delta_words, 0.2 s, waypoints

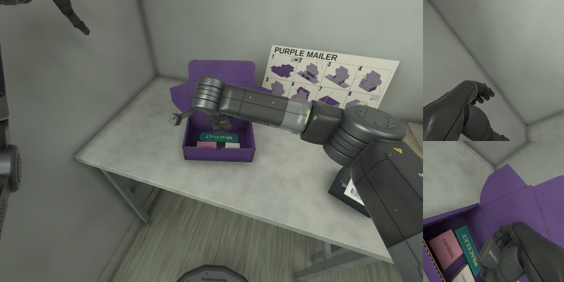R 21 424 463, 36 93 11, -30 0 95, 49, tips 17 16 125, 20 81 125, 4 79 125, -12 71 121, -27 76 109. L -298 113 525, 9 77 63, -11 64 -76, 84, tips 15 3 125, 21 -96 125, 4 -96 125, -13 -96 122, -27 -95 107. Base. Head 3 44. Camera 544, 0 75 67, 100 0 0

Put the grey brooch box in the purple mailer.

R right 1 down 31 tipaway 0 close 14t501520497i500489499m500491498r500501500l500500500 L right 0 tipaway 0 open 1t500501500i501500500m500500500r500500500l500498500 B500500500
